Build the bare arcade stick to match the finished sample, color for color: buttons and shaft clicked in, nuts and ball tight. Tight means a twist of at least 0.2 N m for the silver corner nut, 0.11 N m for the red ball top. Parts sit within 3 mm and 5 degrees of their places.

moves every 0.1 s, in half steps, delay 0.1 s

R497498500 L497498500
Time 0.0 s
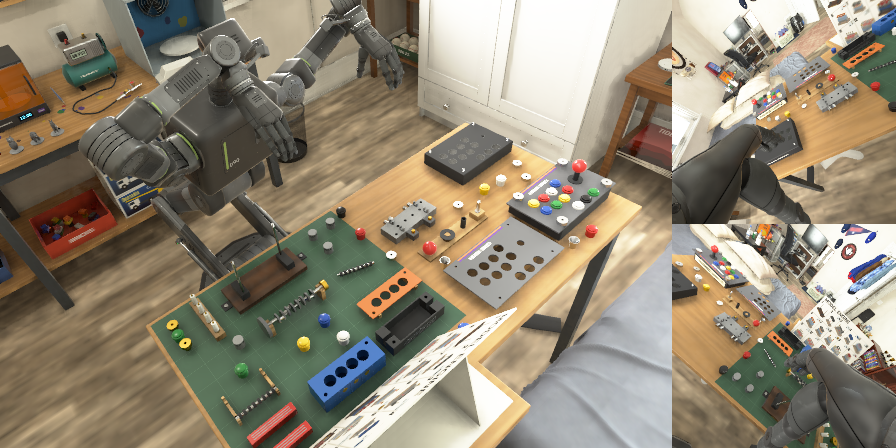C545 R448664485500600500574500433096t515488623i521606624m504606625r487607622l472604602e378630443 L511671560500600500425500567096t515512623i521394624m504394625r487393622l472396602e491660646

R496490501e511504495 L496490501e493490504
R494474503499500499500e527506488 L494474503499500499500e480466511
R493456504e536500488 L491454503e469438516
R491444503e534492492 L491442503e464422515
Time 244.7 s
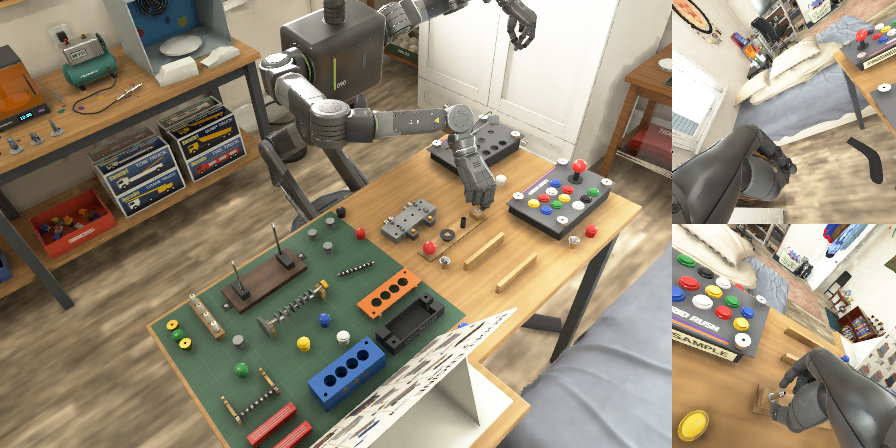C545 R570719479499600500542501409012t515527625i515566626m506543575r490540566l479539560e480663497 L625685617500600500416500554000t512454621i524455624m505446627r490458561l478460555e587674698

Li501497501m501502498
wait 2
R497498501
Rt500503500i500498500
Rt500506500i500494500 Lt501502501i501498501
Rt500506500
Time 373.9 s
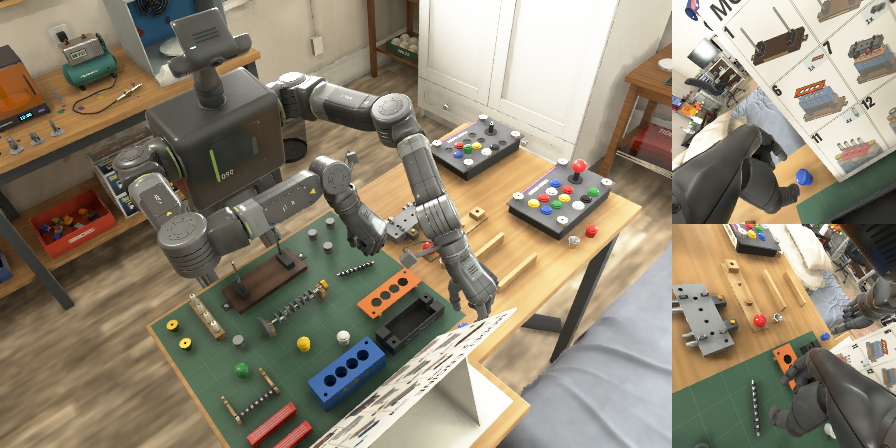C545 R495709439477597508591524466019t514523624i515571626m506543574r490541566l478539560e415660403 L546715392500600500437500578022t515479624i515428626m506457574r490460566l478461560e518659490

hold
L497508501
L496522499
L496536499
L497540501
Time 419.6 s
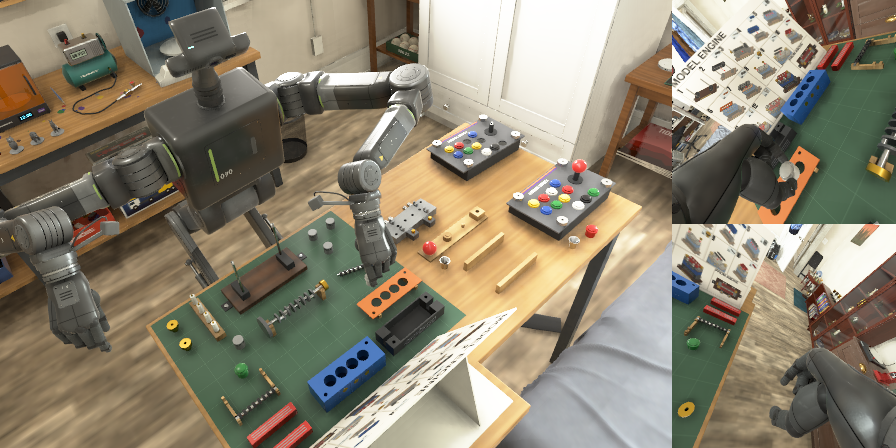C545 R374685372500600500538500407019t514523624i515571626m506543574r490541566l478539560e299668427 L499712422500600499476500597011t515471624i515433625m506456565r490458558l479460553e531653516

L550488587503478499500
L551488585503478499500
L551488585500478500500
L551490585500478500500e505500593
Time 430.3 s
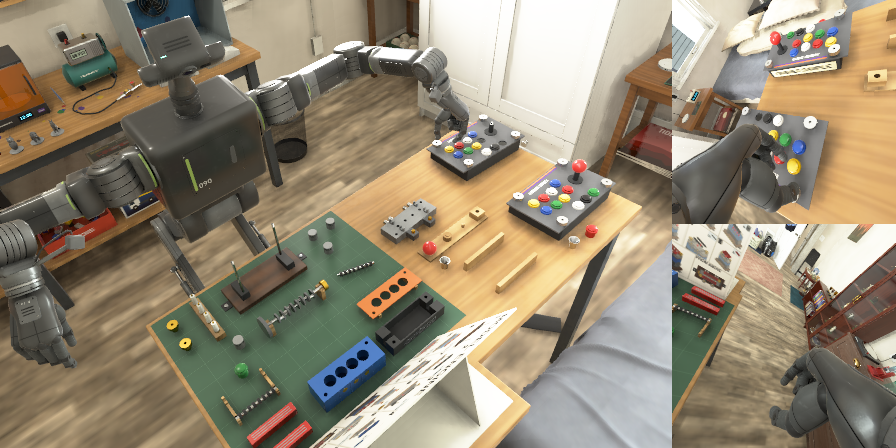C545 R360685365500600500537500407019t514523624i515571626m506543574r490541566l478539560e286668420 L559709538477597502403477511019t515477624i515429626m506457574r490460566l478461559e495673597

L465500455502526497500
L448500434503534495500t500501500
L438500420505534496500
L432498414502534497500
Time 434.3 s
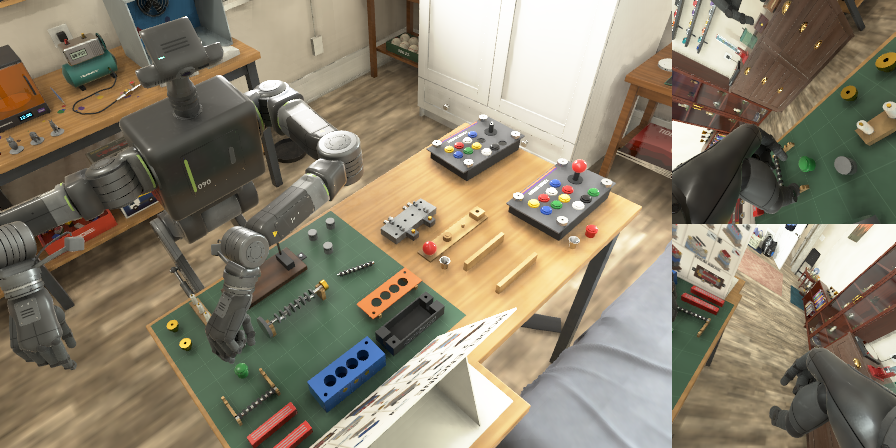C545 R360685364500600500537500407019t514523624i515571626m506543574r490541566l478539560e287668420 L428714378520596481571499570021t515479624i515428626m506457574r490460566l478461559e486665464

hold
hold
L501498503499500502500
hold
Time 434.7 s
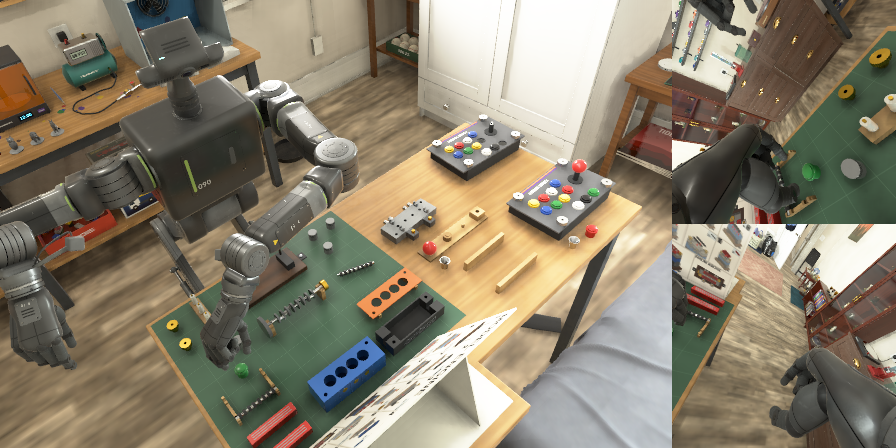C545 R360685364500600500537500407019t514523624i515571626m506543574r490541566l478539560e287668420 L427715375519595477577500563021t515479624i515428626m506457574r490460566l478461559e484667463

hold
L499510504
L498522506
L498536506
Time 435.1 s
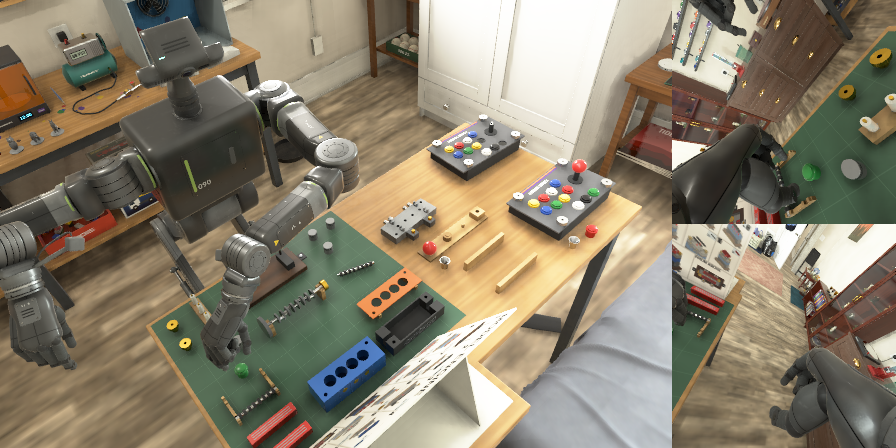C545 R360685364500600500537500407019t514523624i515571626m506543574r490541566l478539560e287668420 L427715375518595477577500563021t515479624i515428626m506457574r490460566l478461559e485668463

L499540504
L501538503502500501500
L501530503
L501518503
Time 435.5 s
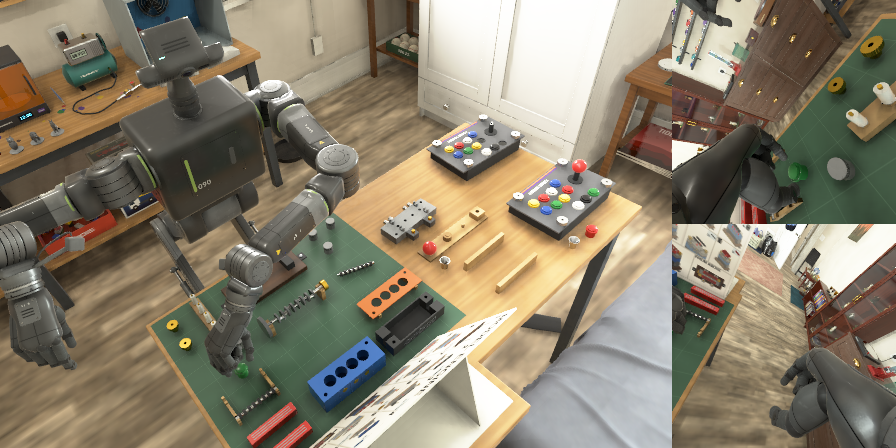C545 R360685364500600500537500407019t514523624i515571626m506543574r490541566l478539560e287668420 L426724376518596477577500563021t515479624i515428626m506457574r490460566l478461559e484672463

L499510504
hold
hold
L499498502
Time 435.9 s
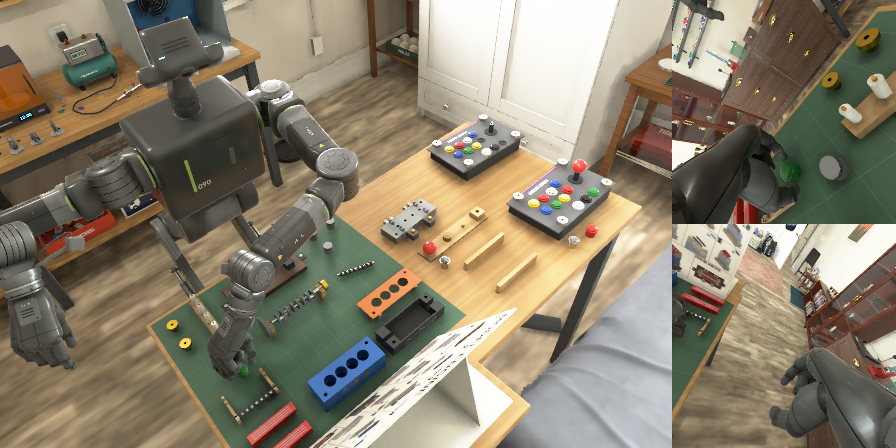C545 R360685364500600500537500407019t514523624i515571626m506543574r490541566l478539560e287668420 L426727376518596478577500563021t515479624i515428626m506457574r490460566l478461559e484674463

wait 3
L501496503
L501496506
L500496507
L501496506
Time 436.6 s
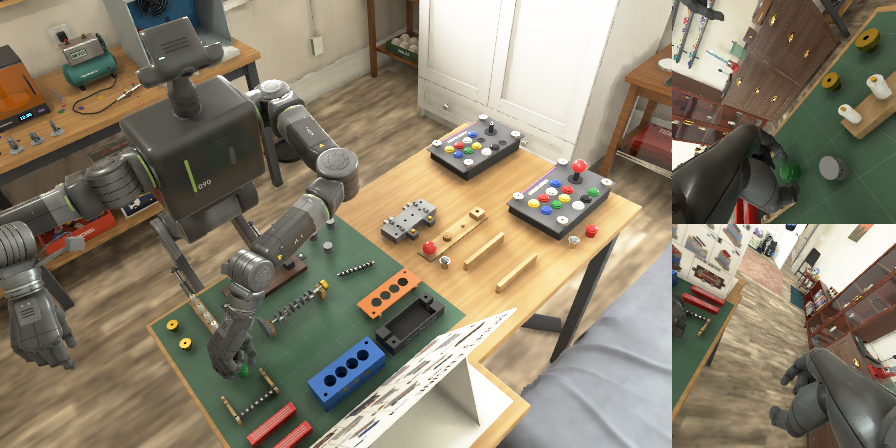C545 R360685364500600500537500407019t514523624i515571626m506543574r490541566l478539560e287668420 L426727376518596478577500563021t515479624i515428626m506457574r490460566l478461559e484674463

hold
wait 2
Lt500496500i500505500
Lt500495500i500506500
Lt500495500i500507500
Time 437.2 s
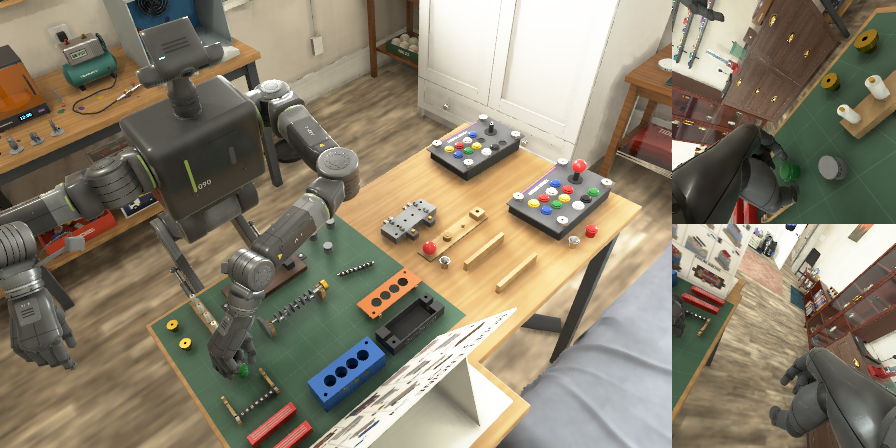C545 R360685364500600500537500407019t514523624i515571626m506543574r490541566l478539560e287668420 L426726376518596478577500563020t515478624i515429626m506457574r490460566l478461559e485674463

Lt500495500i500507500
Lt500496500i500507500
Lt500497499i500505498
Lt500493498i501508497m500500497r500500497l501499498
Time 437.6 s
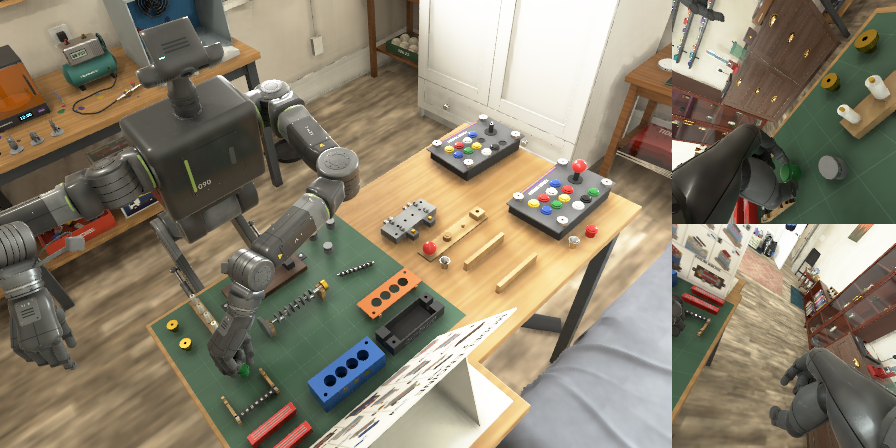C545 R360685364500600500537500407019t514523624i515571626m506543574r490541566l478539560e287668420 L426726376518596478577500563013t515474625i515435627m506457574r490460566l478461559e485674463

Ll501499497
L501494503t501490498i501508498m500500497r500500497
L501480503498496499500m500500497r500500497l501500498
L503462507498494499500t501491498m500500497r500500497l500500498e503470499
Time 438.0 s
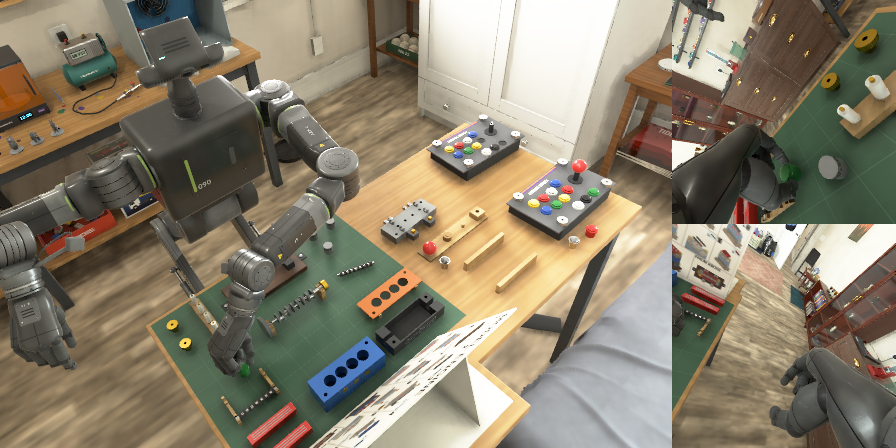C545 R360685364500600500537500407019t514523624i515571626m506543574r490541566l478539560e287668420 L426726376518596478577500563012t515474624i515436625m506456571r490460563l479460557e485674463

L513442516500490500500
L528432530500488500500m500500497r500500497l500499498
L543434543500486500500
L554442552500486500500
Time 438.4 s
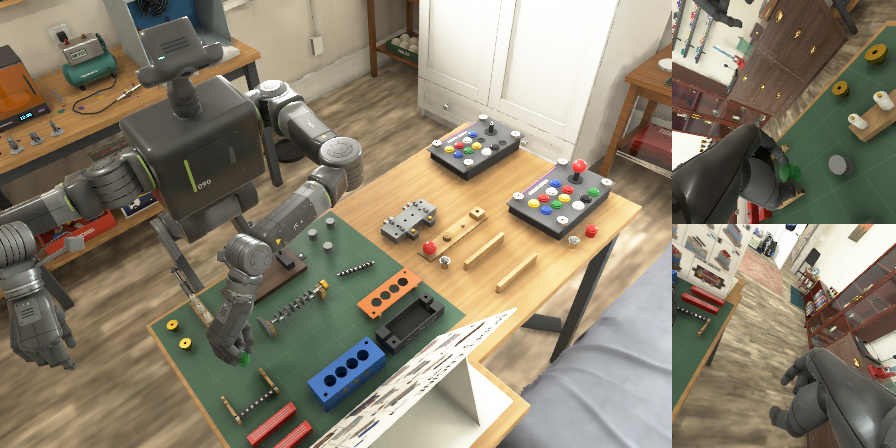C545 R360685364500600500537500407019t514523624i515571626m506543574r490541566l478539560e287667420 L429716379520596478573500568012t515473624i515436626m507456568r490460560l479460554e488667465

L560450559502486501500t500492498m500499498r500499499l500499499
L564458564502486501500e557466555
L565466565500486500500
L567470566500486500500r500499499
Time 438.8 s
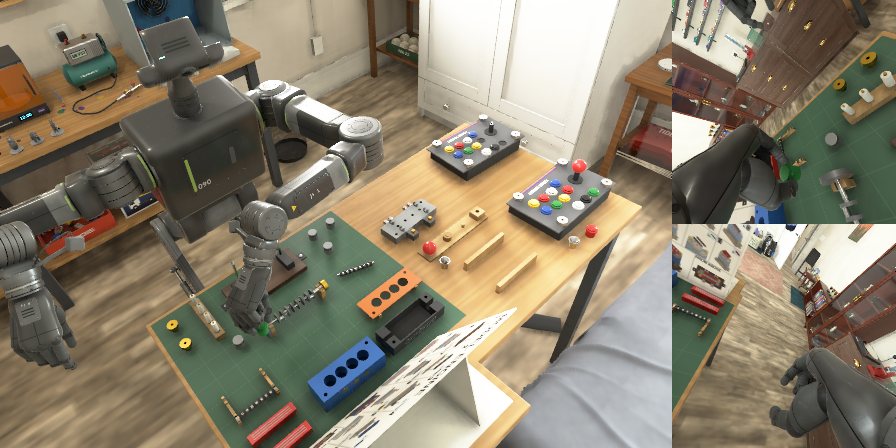C545 R360685364500600500537500407019t514523624i515571626m506543574r490541566l478539560e287668420 L441706390522596480566500575012t515473624i515436626m507455565r490459558l478459553e500660475

L566474567503486499500
L567476568503486499500
L569482567500486500500
L569484567500486500500e540490574
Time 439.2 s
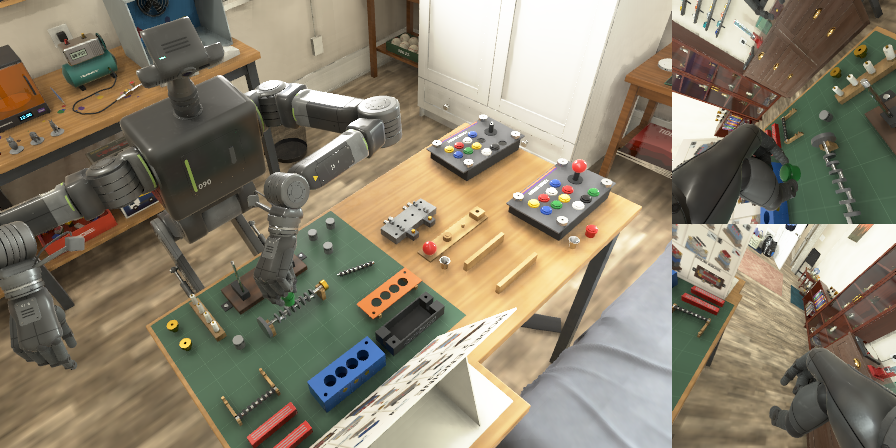C545 R360685364500600500537500407019t514523624i515571626m506543574r490541566l478539560e287668420 L455701404524596483558500581012t515473624i515436626m507455565r490459558l478459553e511657489

L570484568502486501500e536488579
L569484570503486499500e533490581
L567488568501486498500e530498585
L569490567500486500500e525500586
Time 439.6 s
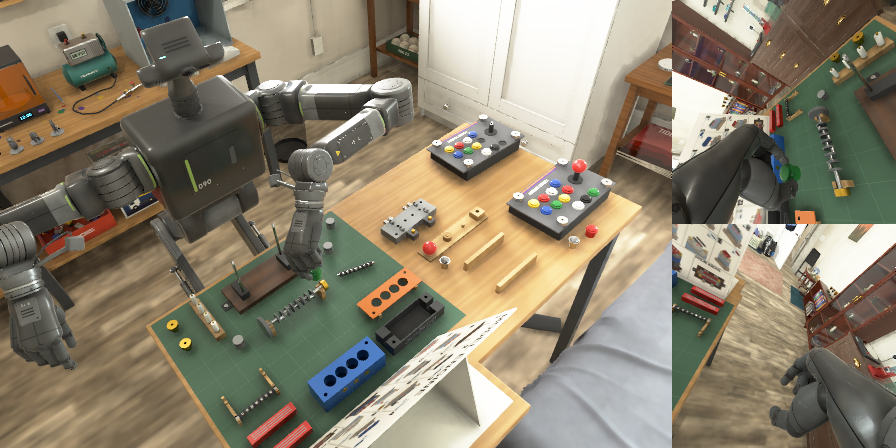C545 R360685364500600500537500407019t514523624i515571626m506543574r490541566l478539560e287668420 L469698417525596485550500587012t515473624i515436626m507455565r490458558l478459553e519656506

L570490568500486500500
L570490568502486501500
L570492568503486499500
L570494568500486500500
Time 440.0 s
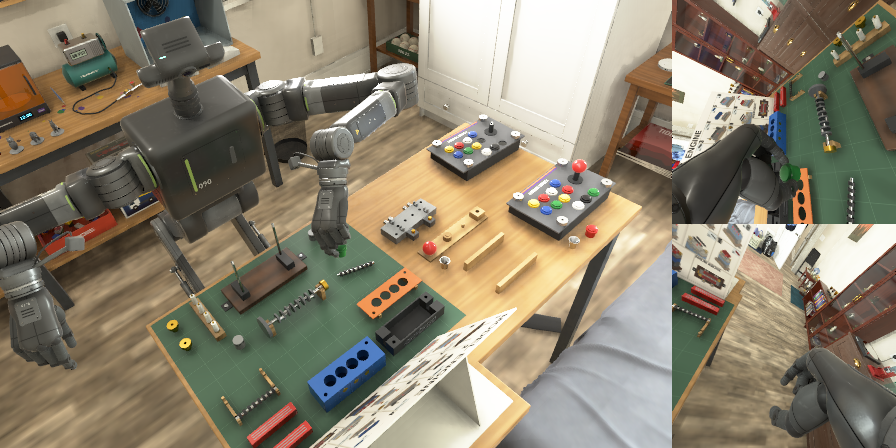C545 R360685364500600500537500407019t514523624i515571626m506543574r490541566l478539560e286668420 L483697431526596487541501591012t515473624i515436626m507455565r490458558l478459553e524656524

L569494567500488500500
L570494568500486500500
L572494569502486501500e489504589
L570496568501486498500
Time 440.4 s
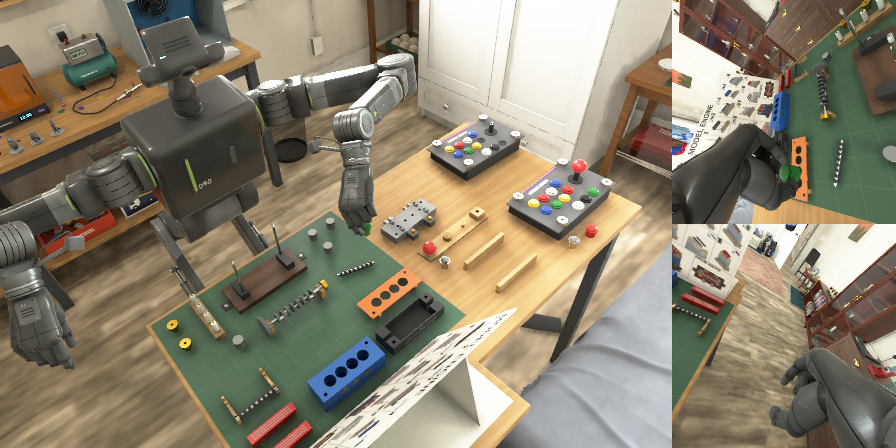C545 R360685364500600500537500407019t514523624i515571626m506543574r490541566l478539560e286668420 L497696444527596490532501595012t515473624i515436626m507455565r490458558l478459553e524659543

L569496567501486498500
L569498567500486500500
L571498566502486501500
L571498566502486501500
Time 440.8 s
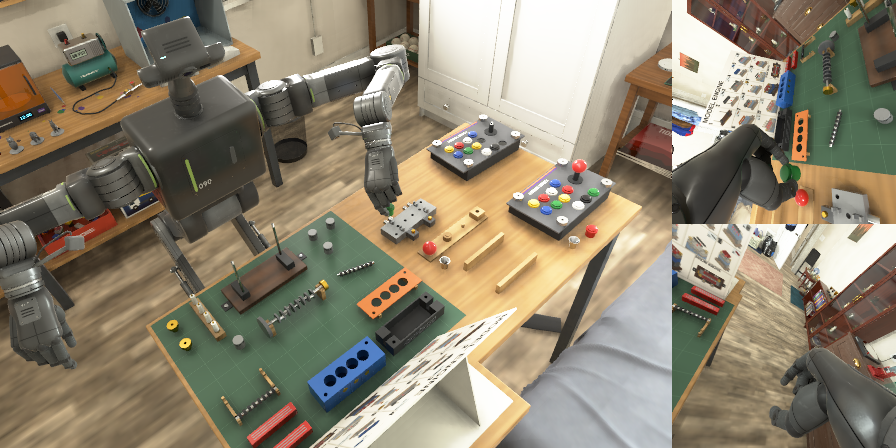C545 R360685364500600500537500407019t514523624i515571626m506543574r490541566l478539560e287668420 L512695458528596493522501597012t515473624i515436626m507455565r490458558l478459553e520661560

L571498566500486500500
L570500568500486500500
L570500568501486498500
L571500566501486498500
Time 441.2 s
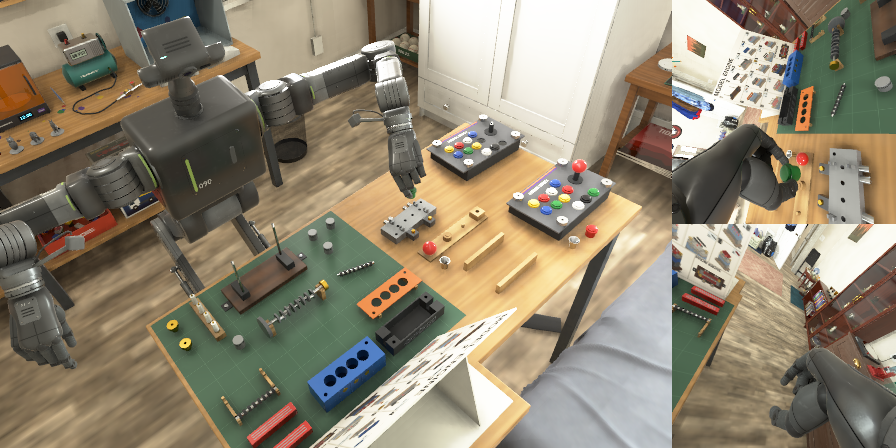C545 R360685364500600500537500407019t514523624i515571626m506543574r490541566l478539560e287668420 L526695472529596496513501599012t515473624i515436626m507455565r490458558l478459553e515664573

L571500566500486500500
L570500565500486500500
L570500565500486500500
L570502565500486500500
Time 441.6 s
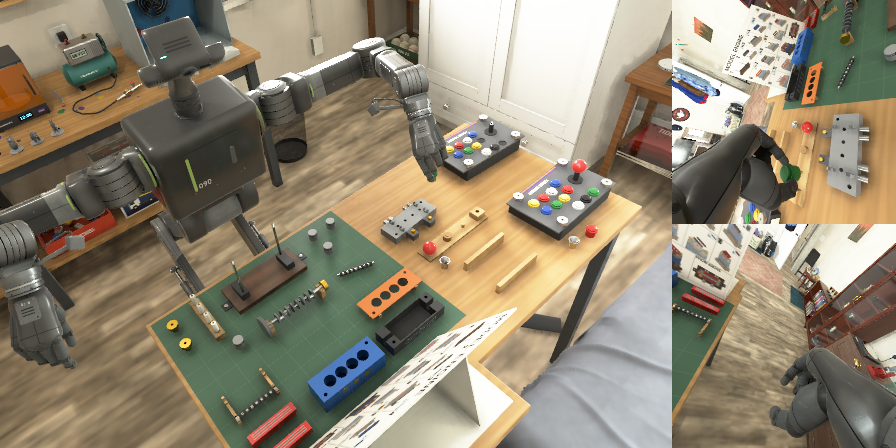C545 R360685364500600500537500407019t514523624i515571626m506543574r490541566l478539560e287668420 L541695486529596499503500600012t515473624i515436626m507455565r490458558l478459553e509666582

L571502566501486498500
L570502565501486498500
L570502565502486501500
L571502566502486501500e492506512
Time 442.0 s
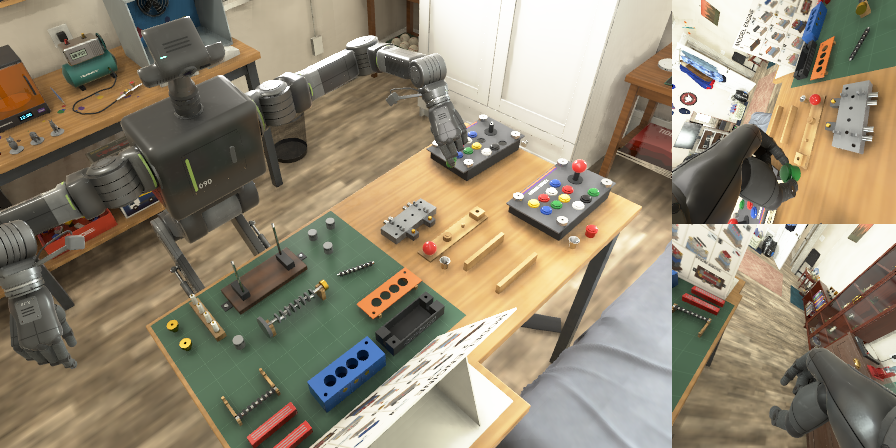C545 R360685365500600500537500407019t514523624i515571626m506543574r490541566l478539560e287668420 L555696499529596502493500600012t515473624i515436626m507455565r490458558l478459553e505666588

L570502565500486500500e494506508
L571504566501486498500e497504505
L571504566501486498500e499502502
L570504565501486498500
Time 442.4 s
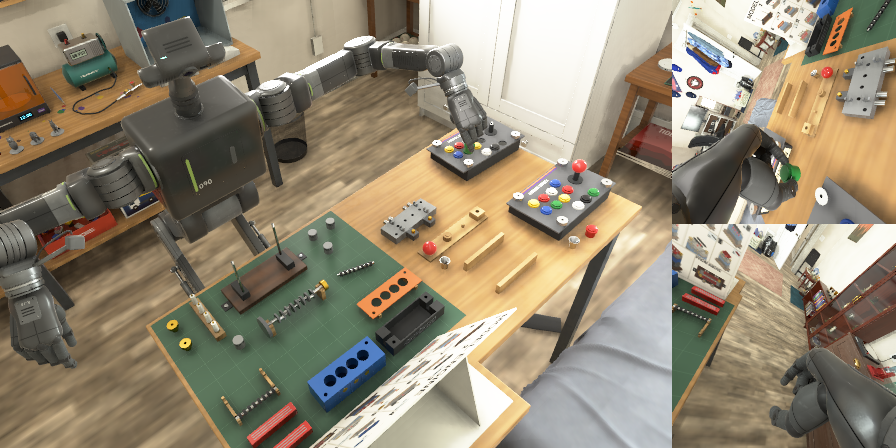C545 R360685365500600500537500407019t514523624i515571626m506543574r490541566l478539560e287668420 L569696513528596504483500599012t515473624i515436626m507455565r490458558l478459553e503667589

L568502564500486500500
L568502564500486500500
L570504565501484498500
L570504565501484498500
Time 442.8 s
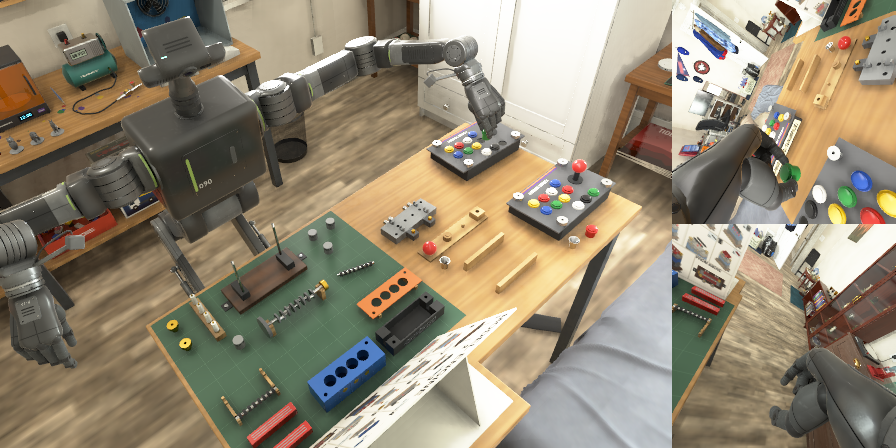C545 R360685365500600500537500407019t514523624i515571626m506543574r490541566l478539560e287668420 L584697526528596507474501597012t515473624i515436626m507455565r490458558l478459553e504667588

L566502560501486498500
L559500556501486498500
L546500542501486498500
L531500530501488498500
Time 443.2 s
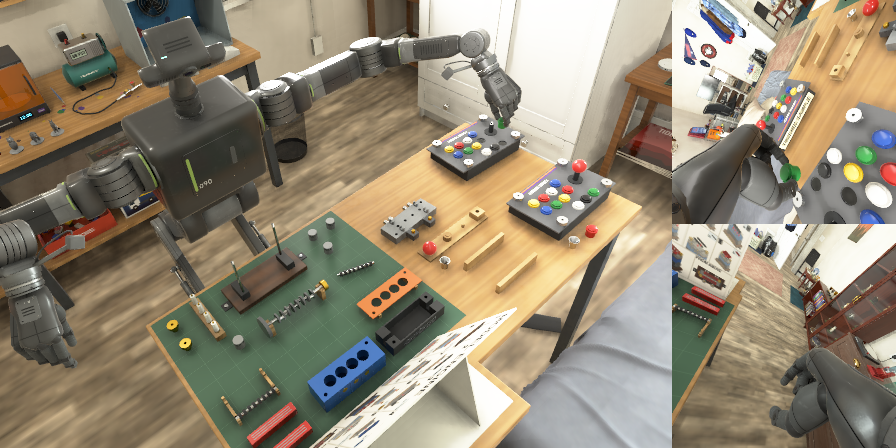C545 R360685365500600500537500407019t514523624i515571626m506543574r490541566l478539560e287668420 L597698539527596510464501593012t515473624i515436626m507455565r490458558l478459553e508666584

L516498513
hold
hold
hold
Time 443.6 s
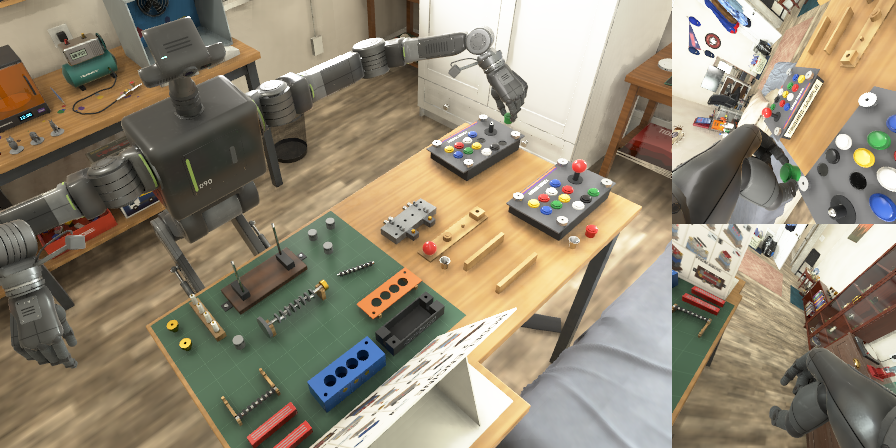C545 R360685365500600500537500407019t514523624i515571626m506543574r490541566l478539560e287668420 L602699543527596512459500591012t515473624i515436626m507455565r490458558l478459553e509666582

hold
hold
L498500496
hold
hold
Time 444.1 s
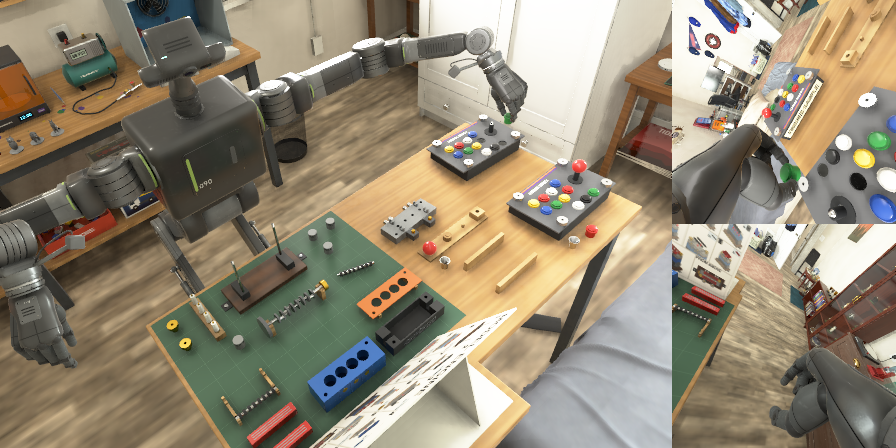C545 R360685365500600500537500407019t514523624i515571626m506543574r490541566l478539560e287668420 L601699543527596512459500591012t515473624i515436626m507455565r490458558l478459553e509666582

hold
hold
B500498501
B500497501
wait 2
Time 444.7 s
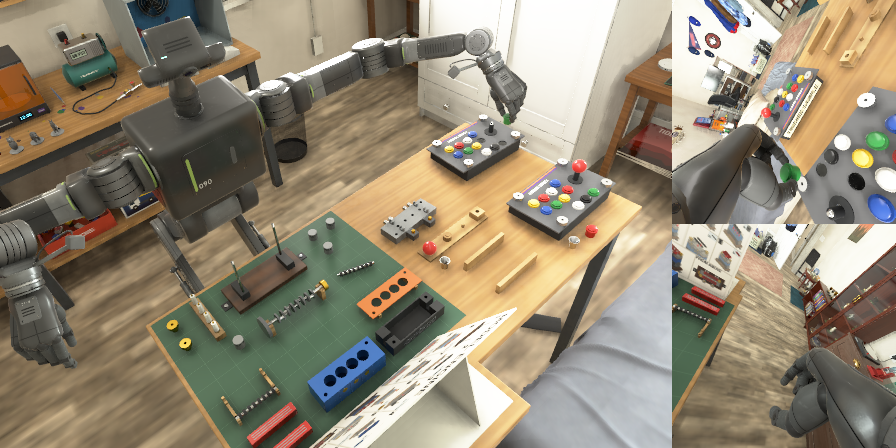C545 R360685364500600500537500407019t514523624i515571626m506543574r490541566l478539560e286668419 L601699543527596512459500591012t515473624i515436626m507455565r490458558l478459553e508666582

L501498498
hold
hold
hold
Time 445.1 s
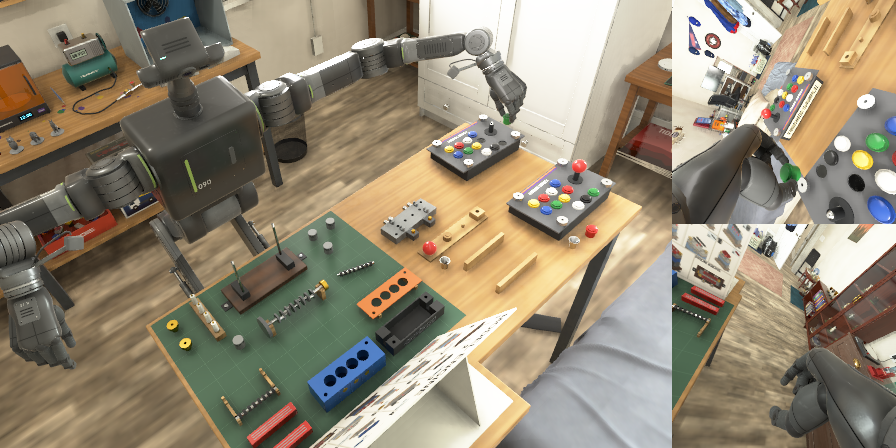C545 R360685364500600500537500407019t514523624i515571626m506543574r490541566l478539560e286668419 L601699543527596512459500591012t515473624i515436626m507455565r490458558l478459553e508666582

L498514499
L498530499
L496542499
L496544499
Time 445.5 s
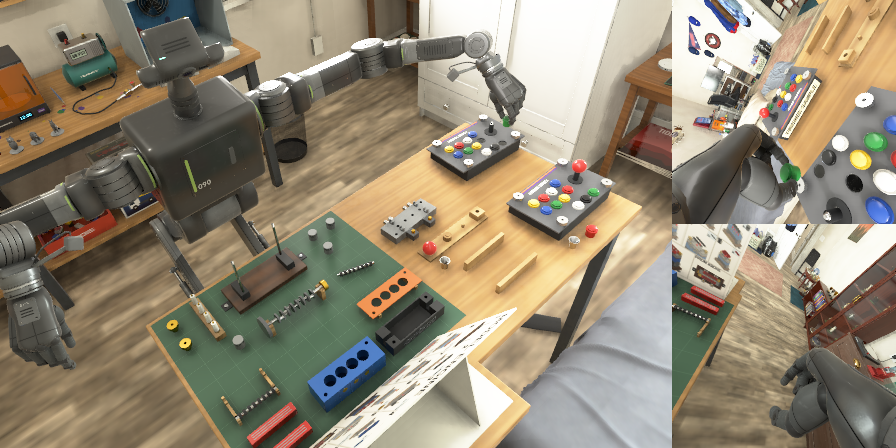C545 R360685364500600500537500407019t514523624i515571626m506543574r490541566l478539560e286668419 L601702543527596512459500591012t515473624i515436626m507455565r490458558l478459553e508666582

L496538499
L498526499
L498512499
hold
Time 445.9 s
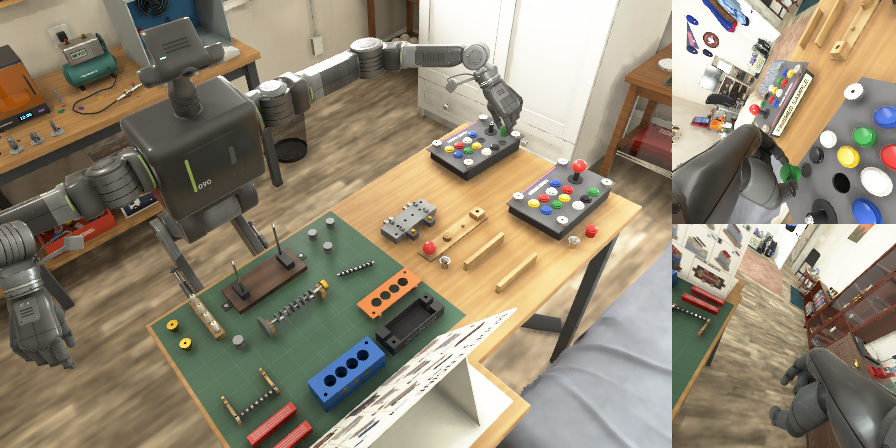C545 R360685364500600500537500407019t514523624i515571626m506543574r490541566l478539560e286668419 L600710543527596512459500591012t515473624i515436626m507455565r490458558l478459553e507667584

hold
hold
L497500493502500501500
L495502489
L495508489
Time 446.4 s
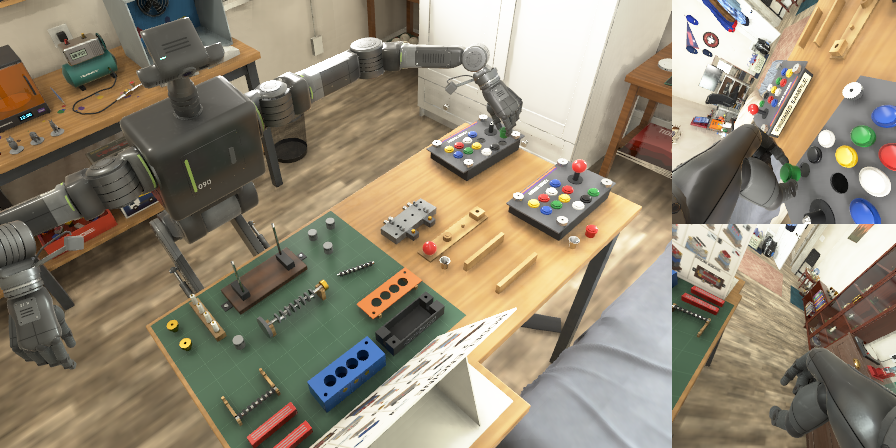C545 R360685364500600500537500407019t514523624i515571626m506543574r490541566l478539560e286668419 L600710543527596512459500591012t515473624i515436626m507455565r490458558l478459553e507667584

L496514495
L498516496
L499516497
L500514500
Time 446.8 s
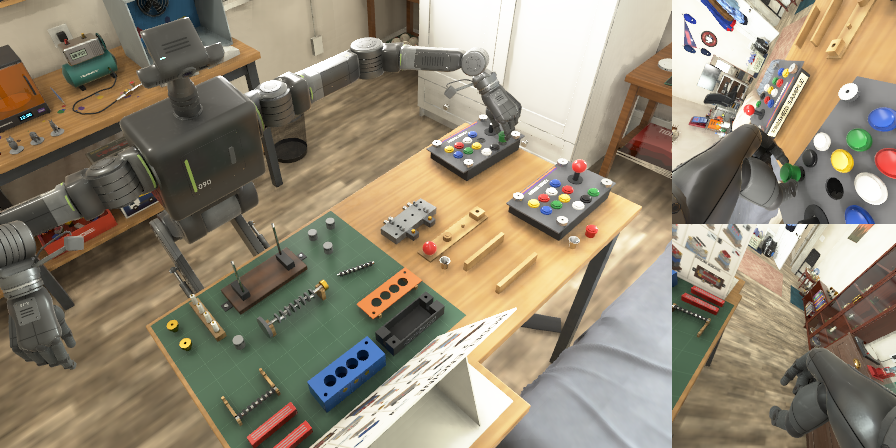C545 R360685364500600500537500407019t514523624i515571626m506543574r490541566l478539560e286668419 L599713541527596512459500591012t515473624i515436626m507455565r490458558l478459553e507667584

L500512500
L498510499
L498508499
hold
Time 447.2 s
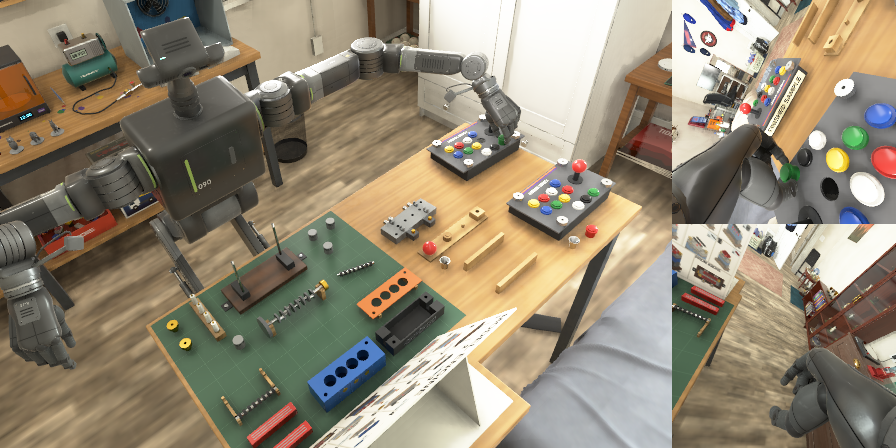C545 R360685364500600500537500407019t514523624i515571626m506543574r490541566l478539560e286668419 L599716541527596512459500591012t515473624i515436626m507455565r490458558l478459553e507667584

hold
hold
Lt501496499i501504499
Lt501500500i500501500
Lt500501500i500499500
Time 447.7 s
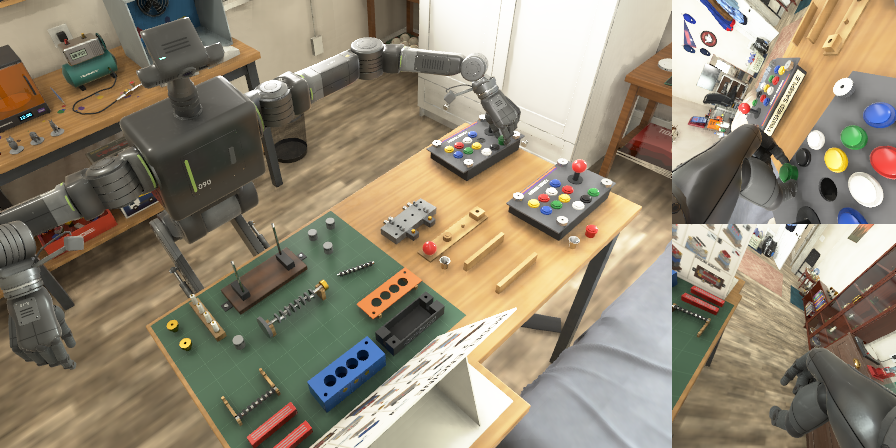C545 R360685364500600500537500407019t514523624i515571626m506543574r490541566l478539560e286668419 L599716541527596512459500591012t514473624i515435626m507455565r490458558l478459553e507667584

Lt500502500i500499500
L499500497t500502500i500498500
Lt500503500i500497500
Li500495500m500500502r500500501l500500501
